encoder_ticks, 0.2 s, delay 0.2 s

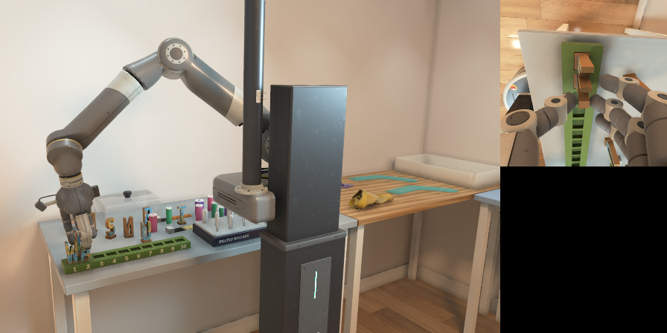R joints -61 46 21 92 -45 65 77, 234 543 87, 11 -15 -98, 99 3 11, 16, tips 0 -21 176, 30 29 178, 0 18 179, -30 29 178. Torso joints 774. Base. Camera -1005 748 555, 83 -52 -21, -52 -85 2
1350,2567,2283,3091,1531,2782,2920,16,0,-21,176,30,29,178,0,18,179,-30,29,178,774,0,0,2048

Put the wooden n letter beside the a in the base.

1408,2496,2298,3150,1547,2773,2887,30,0,-28,175,30,26,178,0,26,178,-30,26,178,774,0,0,2048
